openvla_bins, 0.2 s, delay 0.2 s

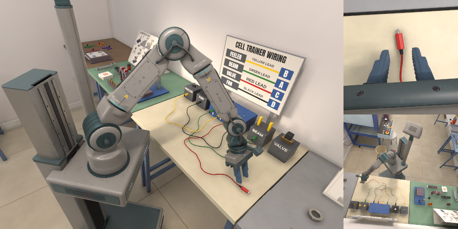R 278 246 769, 23 93 28, -77 35 -53, 34. Base. Camera 1555, 4 -81 -59

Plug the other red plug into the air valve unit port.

130 136 131 128 124 125 78 128 128 128
